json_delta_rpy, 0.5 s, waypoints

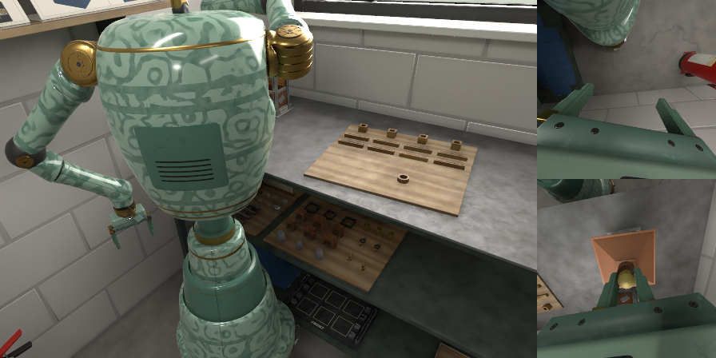R 539 4 1114, 0 0 -100, 54 84 0, 27. L 131 324 646, 1 1 -100, -56 83 0, 110. Base. Camera -834 -211 1497, 84 4 -54, 1 -100 -6

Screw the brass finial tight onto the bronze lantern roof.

{"right": {"position": {"x": -1.0, "y": -0.7, "z": 1.2}, "rotation": {"roll": 0.0, "pitch": 0.0, "yaw": -28.1}, "grip": 0.00}, "left": {"position": {"x": -0.4, "y": 0.0, "z": -0.2}}, "base": {"forward": -0.1, "left": -0.2, "turn_left": 0.0}}
